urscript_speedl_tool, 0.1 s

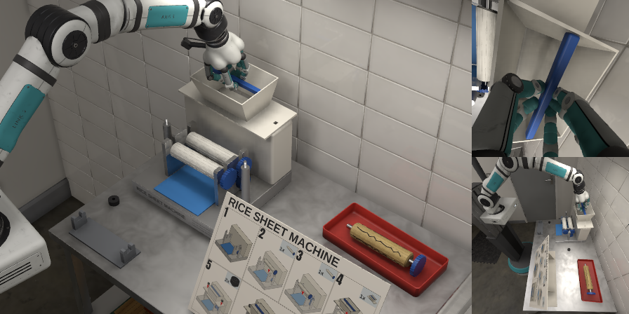R -29 1131 1654, 26 92 28, 93 -32 18, 11, tips 0 -25 146, 9 -1 150, 2 5 145, -6 9 148, -23 -10 145. Base. Camera 1438, -2 65 76, 100 3 0

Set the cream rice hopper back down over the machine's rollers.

speedl(in_tool([0.014, 0.029, -0.026, 0.33, -0.19, 0.00]), a=5)
rq_move(230)
set_thumb([0.000, 0.000, 0.000])
set_index([0.000, 0.000, 0.000])
set_middle([0.000, 0.000, 0.000])
set_ring([0.000, 0.000, 0.000])
set_little([0.000, 0.000, 0.000])
set_base([0.000, 0.000, 0.00])
